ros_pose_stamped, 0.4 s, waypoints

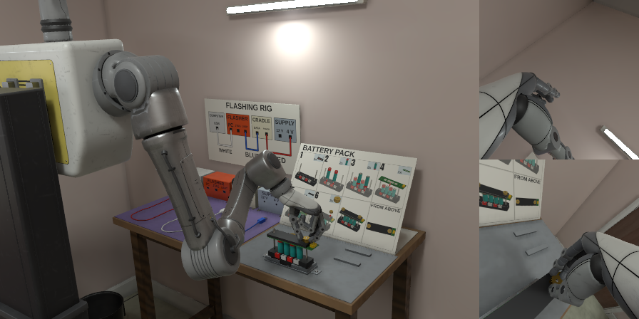R 469 -390 103, 0 1 -100, 36 -93 0, 13, tips 16 35 134, 26 63 136, 7 66 135, -11 46 60. L 514 352 608, 81 -56 17, -47 -80 -36, 104, tips 9 10 133, 25 -112 135, 7 -113 135, -11 -113 131. Base. Camera -580 -920 662, 79 56 -27, 56 -82 -6
right_pose: {position: {x: 0.4693, y: -0.3900, z: 0.1031}, orientation: {x: -0.984, y: -0.181, z: 0.000, w: 0.003}}
right_gripper: {position: 0.0127}
right_thumb: {thumb_x: 0.0160, thumb_y: 0.0353, thumb_z: 0.1342}
right_index: {index_x: 0.0265, index_y: 0.0627, index_z: 0.1357}
right_middle: {middle_x: 0.0069, middle_y: 0.0655, middle_z: 0.1348}
right_ring: {ring_x: -0.0113, ring_y: 0.0462, ring_z: 0.0600}
left_pose: {position: {x: 0.5144, y: 0.3517, z: 0.6077}, orientation: {x: 0.568, y: -0.303, z: 0.761, w: 0.086}}
left_gripper: {position: 0.1037}
left_thumb: {thumb_x: 0.0088, thumb_y: 0.0099, thumb_z: 0.1331}
left_index: {index_x: 0.0249, index_y: -0.1125, index_z: 0.1348}
left_middle: {middle_x: 0.0065, middle_y: -0.1125, middle_z: 0.1353}
left_ring: {ring_x: -0.0114, ring_y: -0.1132, ring_z: 0.1313}
base: {forward: 0.0000, left: 0.0000, turn_left: 0.000}

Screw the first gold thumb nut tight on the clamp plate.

right_pose: {position: {x: 0.4694, y: -0.3894, z: 0.1036}, orientation: {x: -0.983, y: -0.182, z: 0.002, w: 0.001}}
right_gripper: {position: 0.0175}
right_thumb: {thumb_x: 0.0159, thumb_y: 0.0335, thumb_z: 0.1342}
right_index: {index_x: 0.0267, index_y: 0.0658, index_z: 0.1359}
right_middle: {middle_x: 0.0070, middle_y: 0.0673, middle_z: 0.1352}
right_ring: {ring_x: -0.0112, ring_y: 0.0462, ring_z: 0.0599}
left_pose: {position: {x: 0.5143, y: 0.3516, z: 0.6078}, orientation: {x: 0.567, y: -0.303, z: 0.761, w: 0.085}}
